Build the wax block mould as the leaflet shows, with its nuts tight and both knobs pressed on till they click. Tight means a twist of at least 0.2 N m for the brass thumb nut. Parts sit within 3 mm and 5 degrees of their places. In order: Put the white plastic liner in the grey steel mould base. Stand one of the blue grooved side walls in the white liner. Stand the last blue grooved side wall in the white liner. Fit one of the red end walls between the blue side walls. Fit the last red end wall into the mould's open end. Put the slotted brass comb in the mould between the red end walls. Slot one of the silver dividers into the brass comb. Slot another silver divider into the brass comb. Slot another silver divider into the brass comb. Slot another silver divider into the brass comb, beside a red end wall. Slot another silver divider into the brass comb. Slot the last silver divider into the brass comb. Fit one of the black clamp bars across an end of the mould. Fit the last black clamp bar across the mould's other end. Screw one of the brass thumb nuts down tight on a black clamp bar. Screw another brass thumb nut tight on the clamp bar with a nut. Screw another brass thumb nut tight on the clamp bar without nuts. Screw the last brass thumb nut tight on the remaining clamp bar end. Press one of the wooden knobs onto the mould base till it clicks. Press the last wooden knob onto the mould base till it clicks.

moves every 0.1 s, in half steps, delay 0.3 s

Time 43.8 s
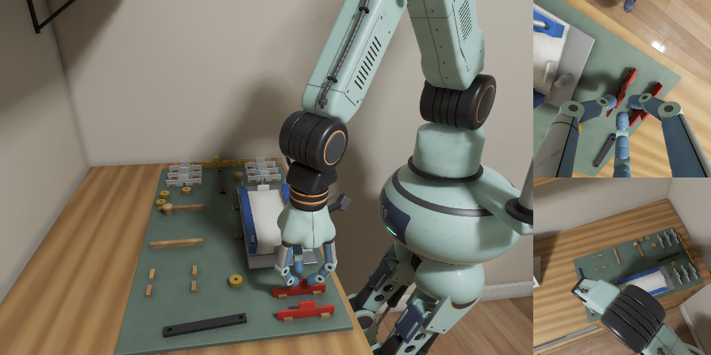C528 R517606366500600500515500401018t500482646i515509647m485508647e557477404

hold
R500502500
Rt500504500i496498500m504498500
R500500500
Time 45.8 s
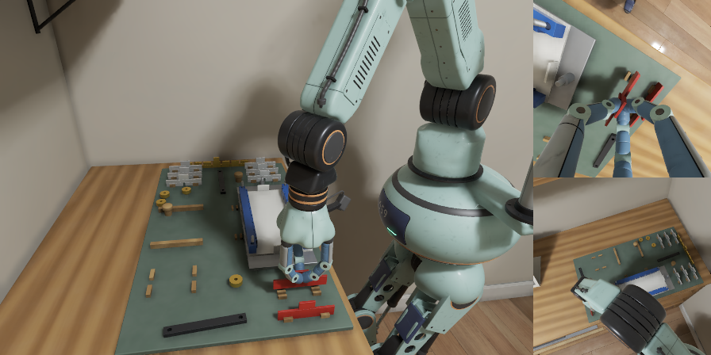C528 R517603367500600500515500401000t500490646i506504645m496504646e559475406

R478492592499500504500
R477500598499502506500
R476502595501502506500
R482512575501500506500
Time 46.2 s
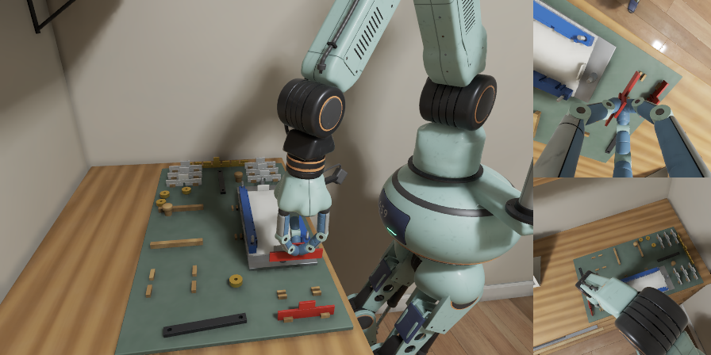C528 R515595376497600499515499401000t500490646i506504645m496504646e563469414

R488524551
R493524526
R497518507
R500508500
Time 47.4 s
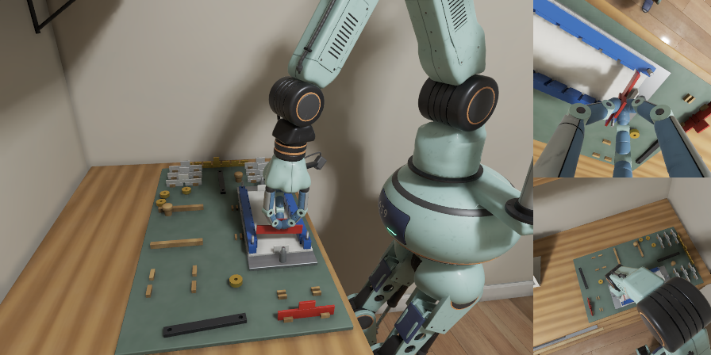C528 R509600399493600499514500401000t500490646i506504645m496504646e560467423

R498504502
R499502506
R499504506
R499504506500500498500
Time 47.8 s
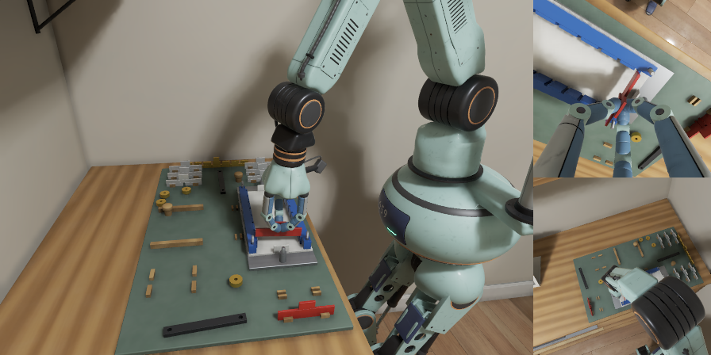C528 R509601398492600504513505401000t500490646i506504645m496504646e559469421

R501504504499502496500
R504504501501502496500
R503504495501498496500
R502504491
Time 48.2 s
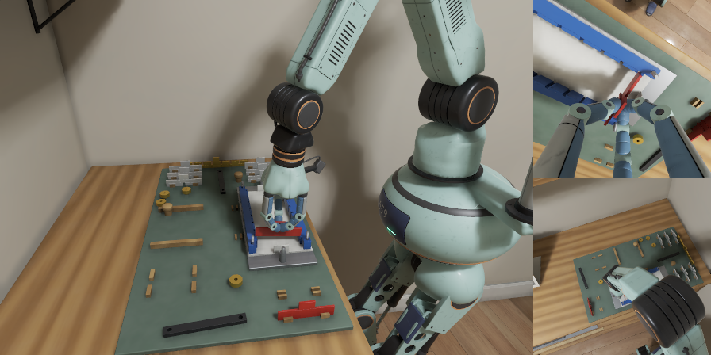C528 R509602400493600503513504401000t500490646i506505645m495504646e558469422

R501504494500498498500
R498506500499500496500
R496508503501502496500
R496508501501502496500
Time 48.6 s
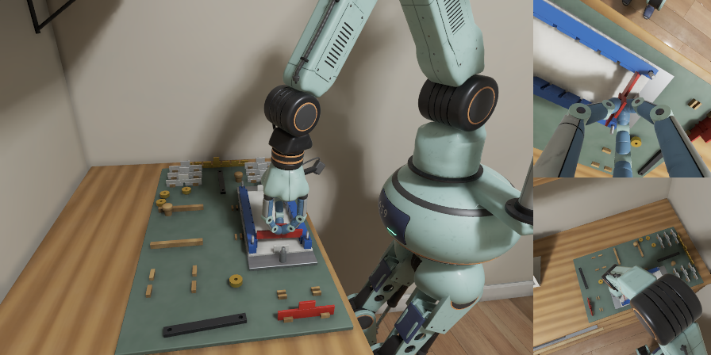C528 R509603399496600504514504401000t500490646i506504645m496504646e557470421

R496508499501500496500
R498510498
R500510498
R500510500
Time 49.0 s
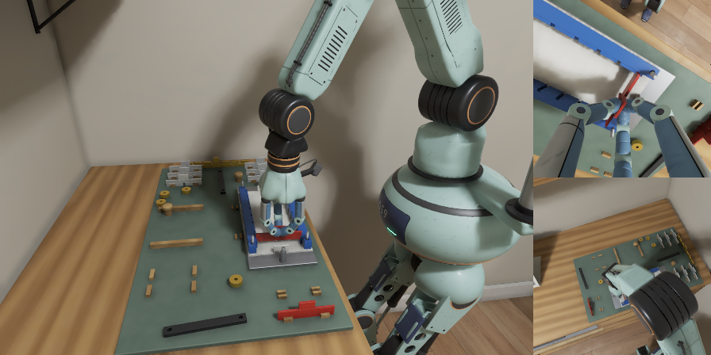C528 R509605399499600505513505401000t500490646i506504645m496504646e555472420

R500510500
hold
R500502500
hold
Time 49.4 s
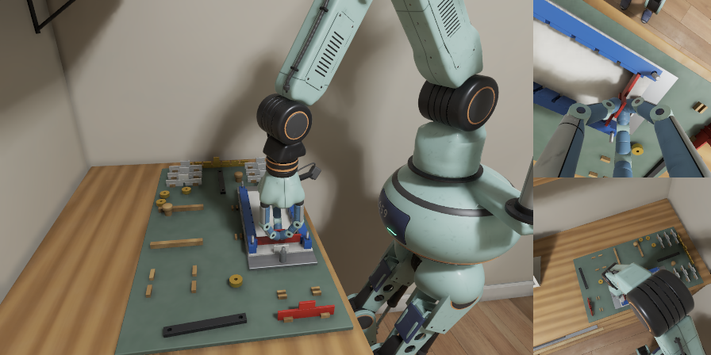C528 R509607399500600505513505401000t500490646i506504645m496504646e553473419

hold
Rt500515491i482489487m518489486
R500500500t500505498i494497497m506496497
Rt500499500i501501500m499501500
R500496500t500497500i503501500m497501500
R500484500t500495499i504502499m495503499
R501470496t500499500i501500500m497501500
R505468476498500500500t500496500i505502500m494503500
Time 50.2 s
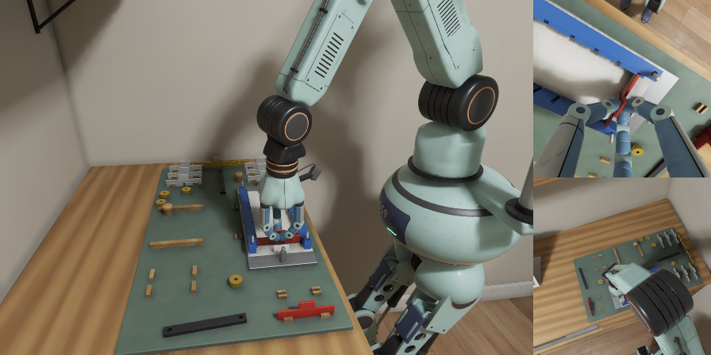C528 R509607399500600505513505401003t500488647i507506646m494506646e554473419

R511474455t500498500i505502501m494502500
R516486429498498500500t500498500m495501501
R521494410
R523498400496498499500
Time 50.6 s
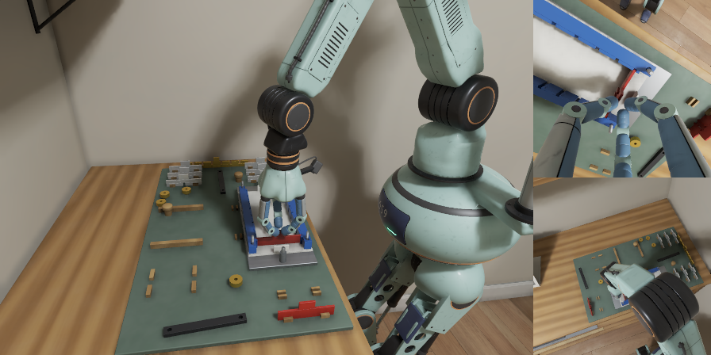C528 R509601395499600504513504401012t500484646i511507645m489508646e558470419

R524500397
R525502399496500499500i501500501
R524504404
R519508423496498501500
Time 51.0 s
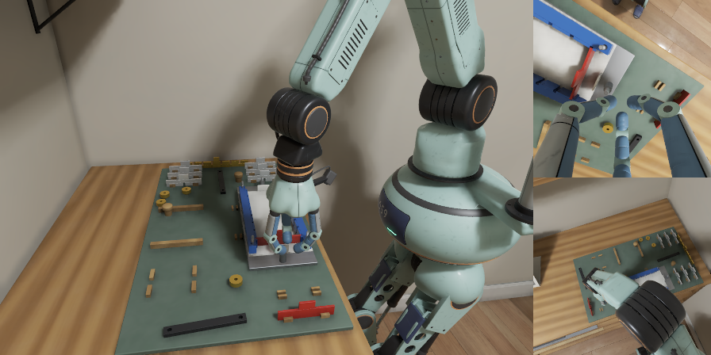C528 R513600378499600503514503401017t500483646i514508646m485509647e559472412

R513512442
R508514468
R502514489498500498500
R500508500
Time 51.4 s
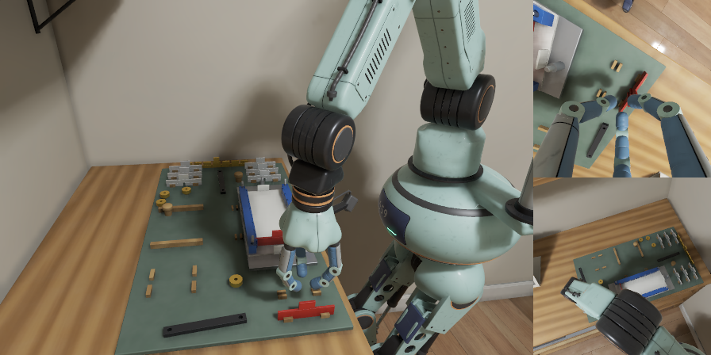C528 R519601356499600501515501401018t500483646i515508647m485508647e560477401

R500502500
hold
hold
R500512502
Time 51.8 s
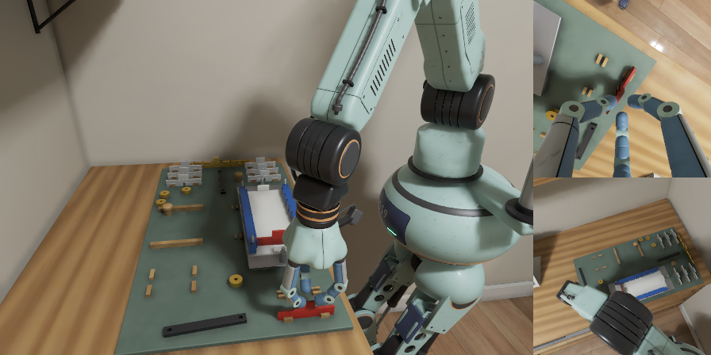C528 R519603354500600500515500401018t500483646i515508647m485508647e560478399

R501524504
R501528504
R500524500
R500518500
R500510500t500504501i495497500m505497500
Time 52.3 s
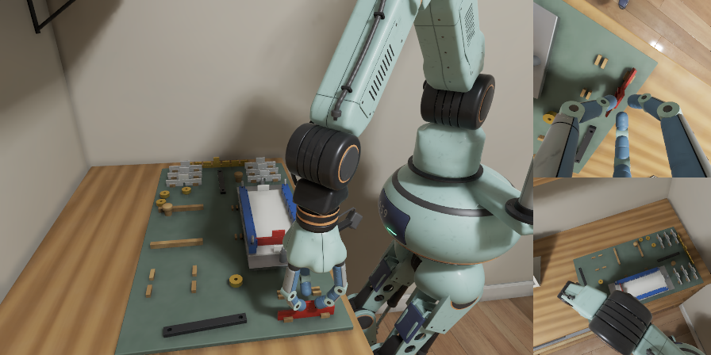C528 R519606354500600500515500401018t500483646i515508647m485508647e559479399

hold
Rt500505500i495497500m505497500
Rt500506499i494497499m505497499
Rt500506499i494497499m505497499
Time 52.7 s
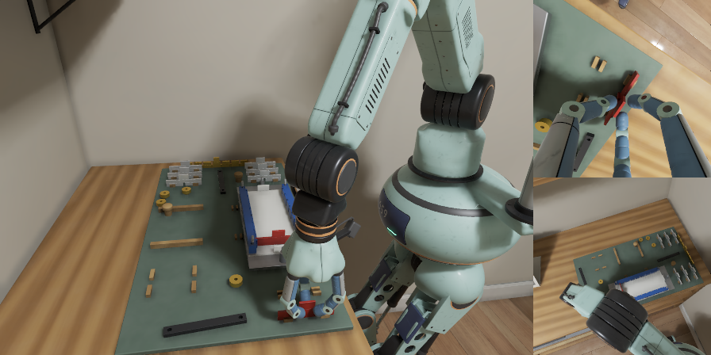C528 R519610354500600500515500401016t500484647i514508647m486508647e557482397

Rt500501499i494497499m501499499
Rt500505497i495496497m505496497
Rt500514493i486490490m515490490
Rt500522487i479486482m524486482
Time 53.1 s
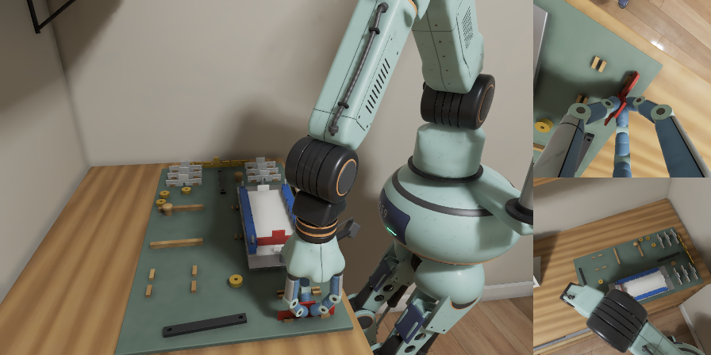C528 R519610354500600499515499401004t500489648i508506647m492506647e557482397

Rt500524485i476484479m525485479
R500496500m525485479
R500482500t500522486i476485479
R500464500500502500500m524485480
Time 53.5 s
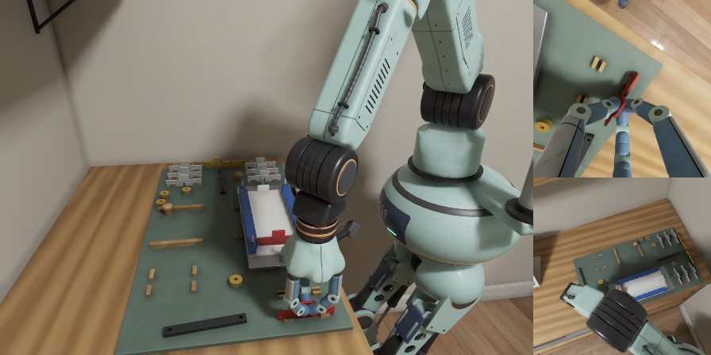C528 R519610354500600499515500401000t500490646i505504646m494504646e557482397

R499450506500508500500
R497446517500516500500
R491454538502534498500
R486464562502556498500
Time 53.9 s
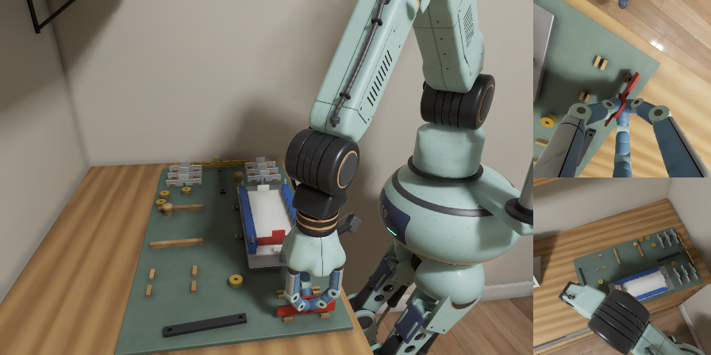C528 R519606354500600499515499401000t500490646i505504646m494504645e559479399

R484480583502576498500
R481492600502592500500
R478498606504598499500
R478500606504598497500
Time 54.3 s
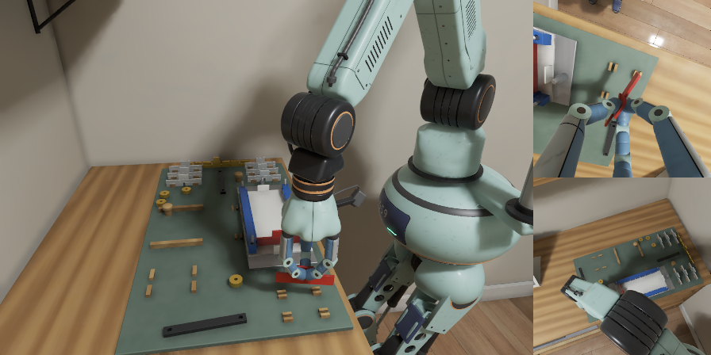C528 R518596362500600500488500401000t500490646i505504646m494504645e562473407

R478500606504600497500
R478500606504600499500
R478500606506598499500
R478500606506600499500
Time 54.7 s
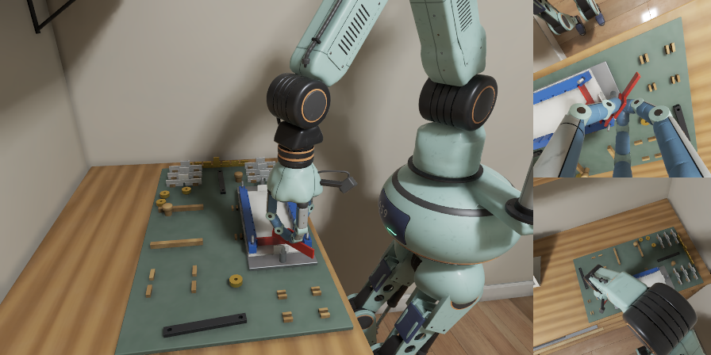C528 R513595385502600500425501433000t500490646i505504646m494504645e561468418

R478500604506598499500
R478500606506600499500
R478500604506600499500
R478500606506598499500
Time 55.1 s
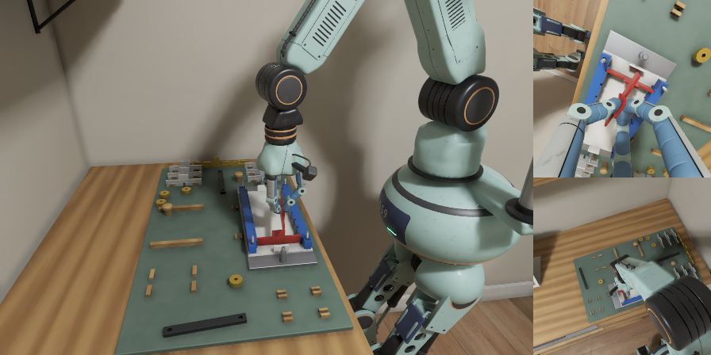C528 R509595409503600500400503504000t500490646i505504646m494504645e560466428

R478500604508596498500
R481504598508592498500
R483512579508576498500
R487520558506554501500
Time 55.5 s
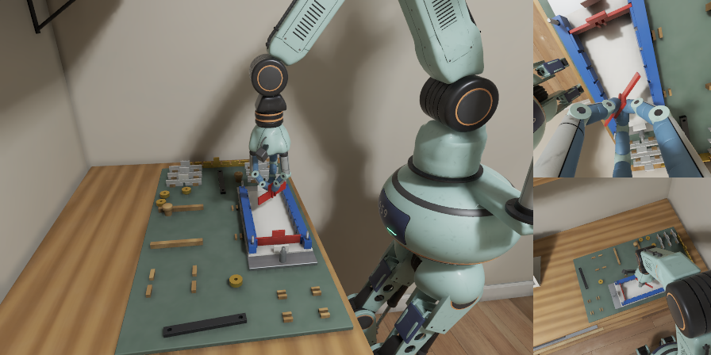C528 R503595435505600500437503578000t500490646i505504646m494504645e557467440

R494522530504528501500
R496518511502510500500
hold
R500504500
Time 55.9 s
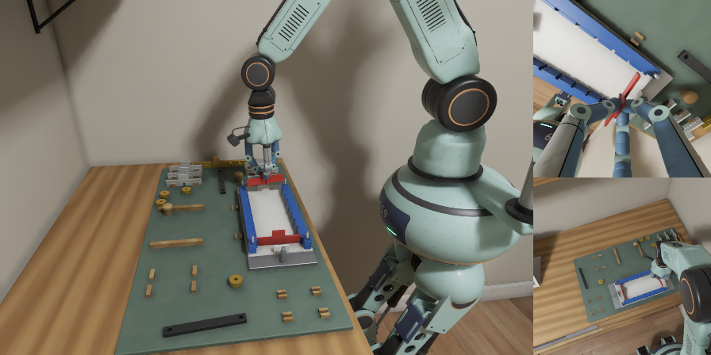C528 R501597450506600501481501598000t500490646i505504646m494504645e554469445

hold
hold
hold
R500504500496498503500
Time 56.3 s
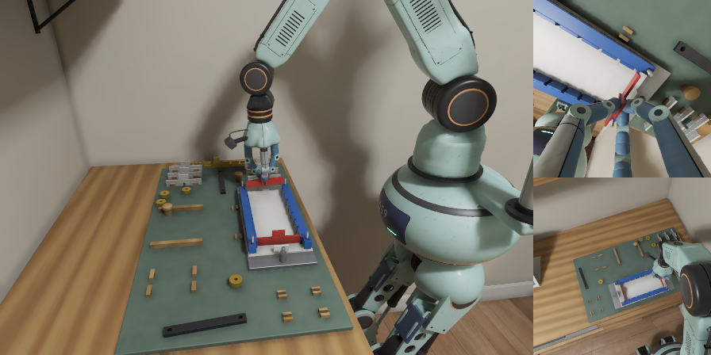C528 R500600452506600501486500599000t500490646i505504646m494504645e552471445

R502508500495498505500
R502508500495498503500
R502504498
R501504494
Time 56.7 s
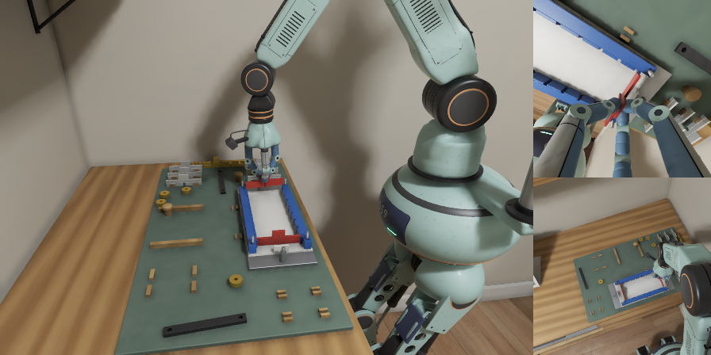C528 R500601452505600500485501599000t500490646i505504646m494504645e552471446

R501504494500500502500
R501504496
R498504498499502504500
R496504501499502504500
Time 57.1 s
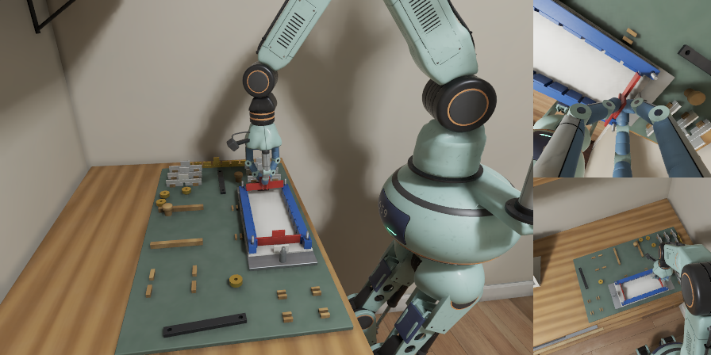C528 R500602451504600498484503599000t500490646i505504646m494504645e552471446

R497504507499498504500
R500504508
R503504504500500502500
R504506497501502504500
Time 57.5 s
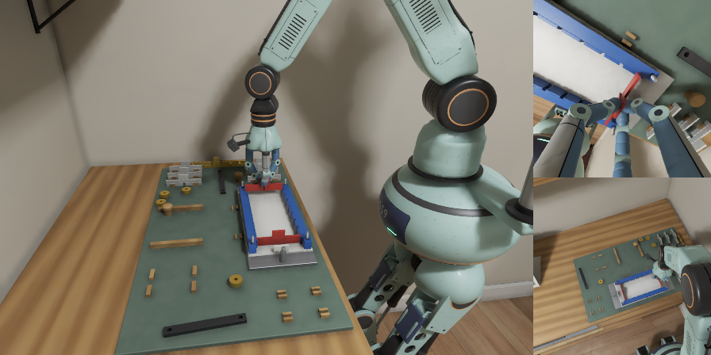C528 R500603451501600497484503599000t500490646i505504646m494504645e552471446

R504508497
R504510501499500504500
R502512502
R500512500
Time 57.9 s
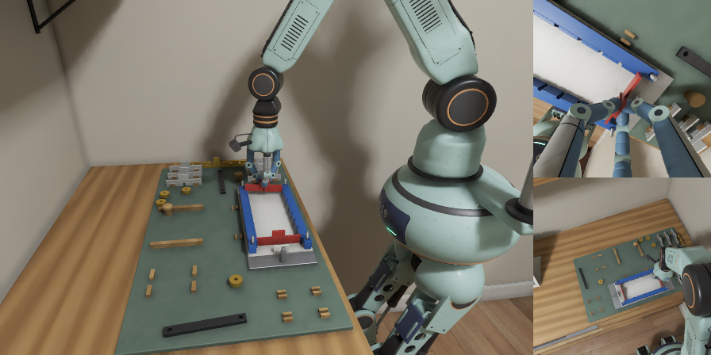C528 R500604451498600497484502599000t500490646i505504645m494504645e552470446

R500512500
R500500500
hold
hold
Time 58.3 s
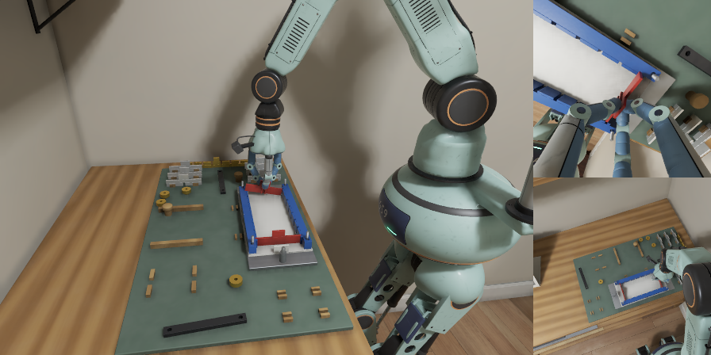C528 R501605451496600497484503599000t500491646i504505645m494505645e552471447

hold
hold
hold
R500490500
R500480500
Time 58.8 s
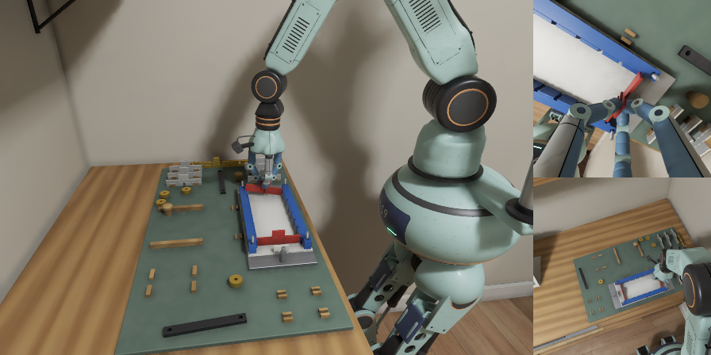C528 R501605451497600497484503599000t500491646i504505645m494505645e552471447

R500478500502500498500
R498478500501500496500
R496486499502500489500
R496494499502500481500
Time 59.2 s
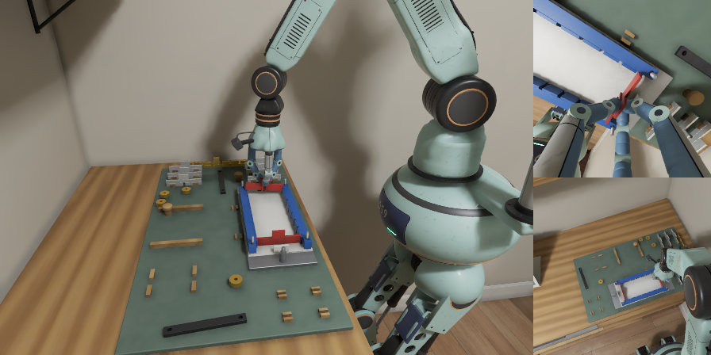C528 R501602451497600497484502599000t500491646i504505645m494505645e554469446

R494498499502500477500
R494500501502500479500
R496500501502500479500
R496500499502500479500
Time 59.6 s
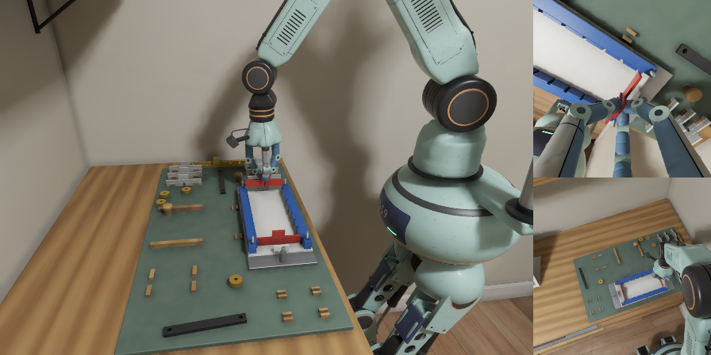C528 R500600451507600498484503599000t500491646i504505645m494505645e553470446

R496504499501500485500
R498508498501500494500
hold
hold
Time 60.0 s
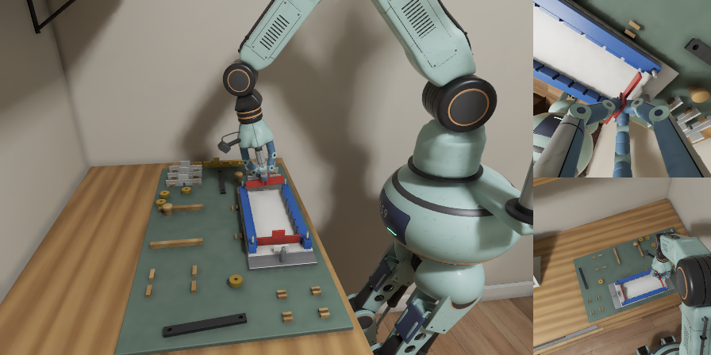C528 R500600451523597500485504599000t500491646i504505645m494505645e545476446

hold
R502502500499500506500
R506502499499500515500
R508502498499500516500
R506506499
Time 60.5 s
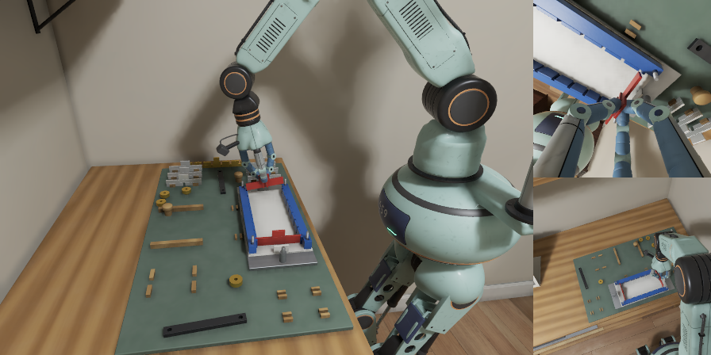C528 R500601451523597500485504599000t500491646i504505645m494505645e545476446

R500506502498500502500
R497506505
R499504506
R499502506500500502500
